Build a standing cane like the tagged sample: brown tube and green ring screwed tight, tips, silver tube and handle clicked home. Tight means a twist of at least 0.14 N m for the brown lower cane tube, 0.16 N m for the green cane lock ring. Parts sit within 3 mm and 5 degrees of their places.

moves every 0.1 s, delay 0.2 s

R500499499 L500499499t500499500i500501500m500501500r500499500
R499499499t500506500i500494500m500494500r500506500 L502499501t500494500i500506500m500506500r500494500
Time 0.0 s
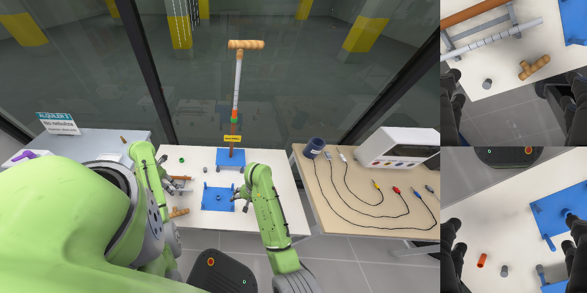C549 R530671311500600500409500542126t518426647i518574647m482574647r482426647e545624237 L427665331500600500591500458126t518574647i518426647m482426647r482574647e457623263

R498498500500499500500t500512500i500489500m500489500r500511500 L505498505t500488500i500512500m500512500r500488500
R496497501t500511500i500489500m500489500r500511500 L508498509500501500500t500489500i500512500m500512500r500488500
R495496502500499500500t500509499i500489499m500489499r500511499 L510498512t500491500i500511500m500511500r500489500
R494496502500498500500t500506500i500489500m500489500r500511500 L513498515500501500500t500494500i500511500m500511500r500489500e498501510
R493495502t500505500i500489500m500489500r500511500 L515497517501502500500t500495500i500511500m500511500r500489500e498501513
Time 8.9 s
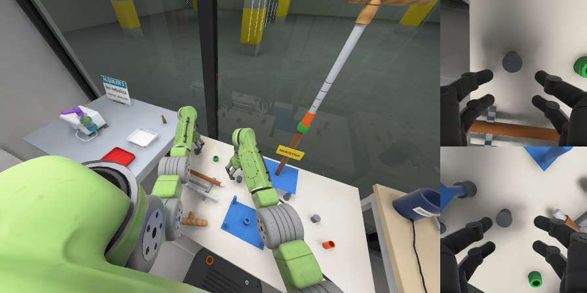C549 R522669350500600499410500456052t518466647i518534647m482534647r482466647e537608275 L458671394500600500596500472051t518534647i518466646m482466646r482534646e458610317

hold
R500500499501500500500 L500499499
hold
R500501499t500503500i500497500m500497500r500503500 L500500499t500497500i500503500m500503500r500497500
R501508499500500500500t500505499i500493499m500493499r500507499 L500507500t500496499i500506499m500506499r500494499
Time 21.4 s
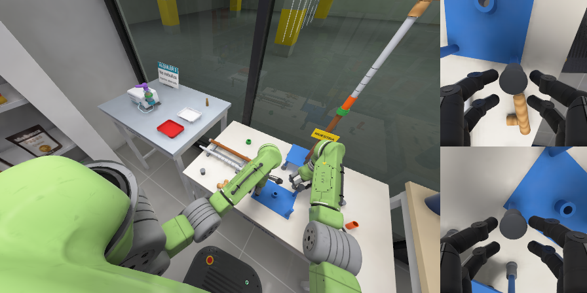C549 R595663332499600501400499494038t518473647i518527647m482527646r482473646e566609260 L540664328498600502456501410038t519527647i518473647m482473646r482526646e483620279

R499487499500500499500 L499487500499500499500
L499494499
R500498499
hold
Rt500502500i500498500r500501500 Lt500498499i500502499m500501500r500499500
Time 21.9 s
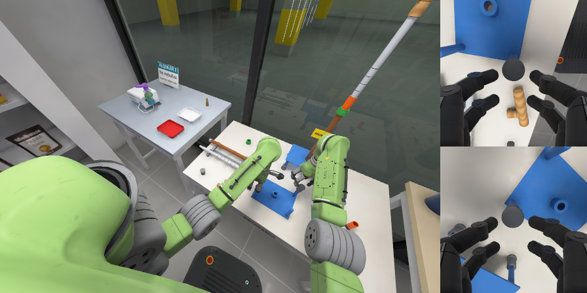C549 R595657332500600500400500493038t518473647i518527647m482527646r482473646e566607261 L539658328500600500456500410038t519527647i518473647m482473646r482526646e483616280

Rt500505500i500494500m500496500r500505500 Lt500494499i500506499m500505500r500496500
R499500499t500505500 Lt500495500i500506500
R499501499t500505500i500494500m500496500r500505500 L500501499t500496500m500505500r500496500
Rt500505500i500494500m500496500r500505500 Lt500496500i500504500m500505500r500496500
Rt500505500i500494500m500496500r500505500 L499501500t500495500i500505500m500505500r500496500
R500501500t500505500i500494500m500496500r500505500 Li500505500m500505500r500496500
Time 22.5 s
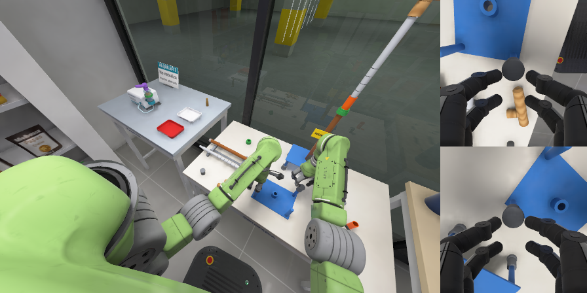C549 R595658332500600500400500493026t518479647i518520647m482523646r482478646e566607261 L539658328500600500456500410027t519522646i518479647m482478646r482522646e483617280

Rt500505500i500494500m500496500r500505500 L499501499t500496500i500505500m500505500r500496500
R499501499t500505500i500494500m500496500r500505500 Lt500496500i500505500m500505500r500496500
Rt500505500i500494500m500496500r500505500 L500501499t500496500i500505500m500505500r500496500
R499501499t500505500i500494500m500496500r500505500 Lt500496500i500505500m500505500r500496500
R499502499t500505500i500494499m500496500r500505500 L499503499t500496500i500505500m500505500r500496500
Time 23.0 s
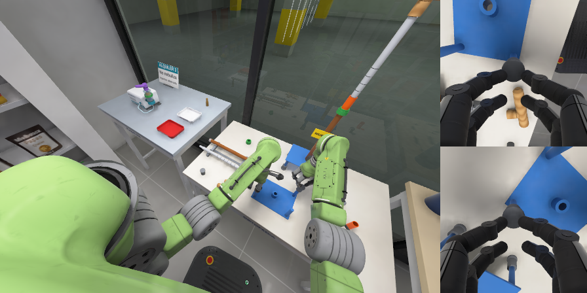C549 R595658332500600500400500493008t518488647i518511647m482517646r482486646e566607261 L539659328500600500456500410012t519514646i518486647m482486646r482516646e483617280

R499505499t500505500i500495499m500496500r500505500 L499506499t500496500i500505500m500505500r500496500
R499508500t500505500i500496500m500496500r500505500 L499509499t500496500i500505500m500505500r500496500
R500511500m500496500r500505500 L498511499t500496500i500503501m500505500r500496500
R500513500m500496500r500505500 L497515499t500496500i500503501m500504500r500496500
R500513500m500496500 L498515500t500496500i500502501m500503500r500496500
